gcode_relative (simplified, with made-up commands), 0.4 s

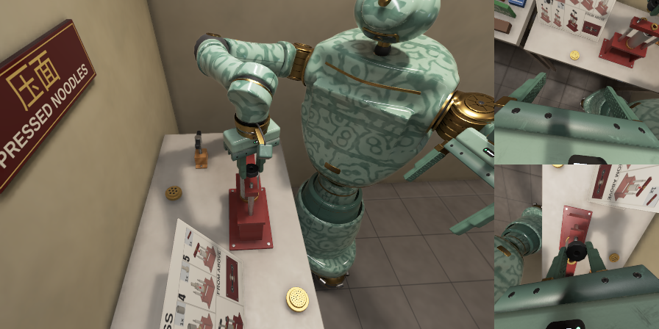R 500 -83 306, 0 0 -100, 94 -35 0, 35. L 388 248 378, 44 -30 -85, -62 -78 -5, 110. Base. Camera 806 177 734, -52 -47 -71, -67 74 0

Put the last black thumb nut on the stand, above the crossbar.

T1 G91 G1 X-2.4 Y0.1 Z-17.7 A0.0 B0.0 C0.0 S29.2
